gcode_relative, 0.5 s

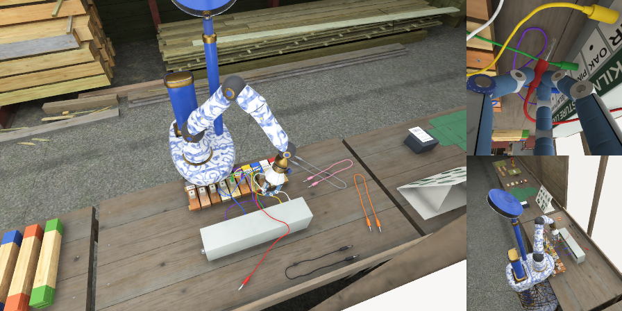R 393 256 120, 14 -34 -93, 95 -23 22, 5, tips 0 -21 146, 6 1 148, -4 2 146. Base. Camera 898 -41 1092, -61 17 -77, 30 95 -3

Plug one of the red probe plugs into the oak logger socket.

G91 G1 X-4.0 Y2.5 Z-11.4 A14.6 B-11.7 C-26.4 S18.6
